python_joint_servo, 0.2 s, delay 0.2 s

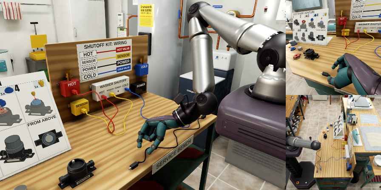R joints 21 75 33 141 -14 -64 3, 335 210 61, 0 65 -76, 100 -1 0, 15, tips 14 26 125, 15 68 125, 7 44 74, -10 40 66, -21 39 60. Torso joints 824. Base. Camera -41 624 467, 64 -68 -37, -72 -69 2
arm.servo_j([0.374, 1.308, 0.571, 2.458, -0.241, -1.110, 0.059])
arm.gripper.move(0.015)
arm.move_thumb(0.014, 0.026, 0.125)
arm.move_index(0.015, 0.068, 0.125)
arm.move_middle(0.007, 0.044, 0.074)
arm.move_ring(-0.010, 0.040, 0.066)
arm.move_little(-0.021, 0.039, 0.060)
torso.move(0.824)
base.move(0.000, 0.000, 0.000)

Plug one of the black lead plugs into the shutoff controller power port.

arm.servo_j([0.328, 1.383, 0.554, 2.419, -0.251, -1.144, 0.043])
arm.move_thumb(0.014, 0.025, 0.124)
arm.move_index(0.015, 0.069, 0.125)
arm.move_middle(0.006, 0.044, 0.074)
arm.move_ring(-0.010, 0.041, 0.066)
